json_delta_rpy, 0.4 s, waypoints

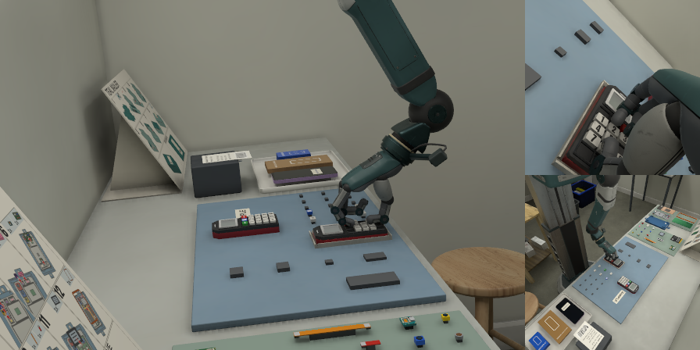R 388 54 827, 11 1 -99, 99 11 11, 9, tips 17 31 102, 18 66 108, 7 43 74. Camera 462 1191 1249, 8 -96 -26, -99 -5 -9

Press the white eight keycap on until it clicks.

{"arm": {"position": {"x": 2.4, "y": 0.2, "z": -14.7}, "rotation": {"roll": 0.2, "pitch": 0.4, "yaw": -0.3}, "grip": 0.13, "thumb": {"thumb_x": 0.4, "thumb_y": -3.4, "thumb_z": 4.8}, "index": {"index_x": 0.0, "index_y": -0.1, "index_z": -0.1}, "middle": {"middle_x": 0.2, "middle_y": 0.2, "middle_z": -0.4}}}
